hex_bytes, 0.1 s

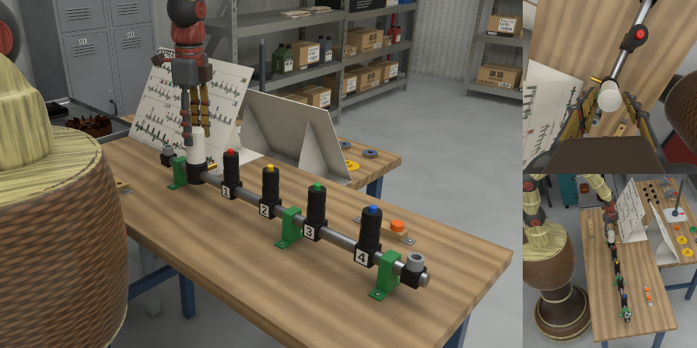R -157 399 1050, 0 100 -1, -30 -1 -95, 54. Base. Camera 558, 0 43 90, 100 0 0

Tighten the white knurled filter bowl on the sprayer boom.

80080080080A7F5555973800800800
